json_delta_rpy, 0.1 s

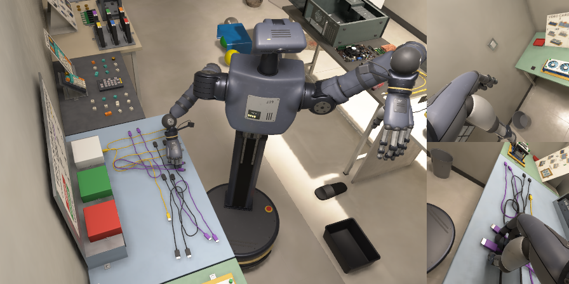R 73 -344 14, -2 7 -100, 95 31 0, 15, tips 15 25 124, 15 68 125, 7 43 74, -10 41 66, -21 39 60. L 451 304 703, 0 0 -100, -100 0 0, 96, tips 15 12 123, 21 -106 124, 4 -106 125, -13 -107 122, -28 -104 102. Base. Camera 1191 -116 1423, -67 -4 -74, -11 99 5

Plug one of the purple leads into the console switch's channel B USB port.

{"right": {"position": {"x": 0.4, "y": 0.1, "z": -0.1}, "grip": 0.00}}
